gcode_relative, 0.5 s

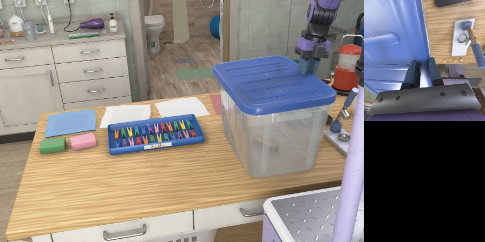R 757 -23 277, 0 15 -99, 1 -99 -15, 22. Camera -353 589 744, 87 -15 -47, -19 -98 -5

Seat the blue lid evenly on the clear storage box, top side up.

G91 G1 X0.2 Y-1.8 Z-16.0 A2.8 B-0.2 C0.1 S0.5
